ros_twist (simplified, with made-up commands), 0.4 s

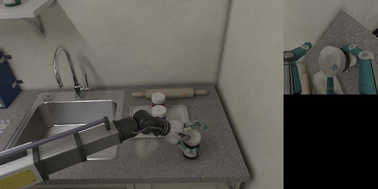R 383 -771 1009, 20 -78 -60, -15 58 -80, 86, tips 0 -64 146, 40 20 147, -40 20 147. Camera -250 -620 1717, 80 6 -60, 2 -100 -6

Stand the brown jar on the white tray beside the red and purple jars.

twist: {linear: {x: 0.003, y: 0.005, z: 0.011}, angular: {x: -0.05, y: -0.03, z: 0.00}}
gripper: {position: 0.072}
thumb: {thumb_x: 0.000, thumb_y: 0.000, thumb_z: 0.000}
index: {index_x: 0.000, index_y: 0.000, index_z: 0.000}
middle: {middle_x: -0.001, middle_y: 0.003, middle_z: 0.000}
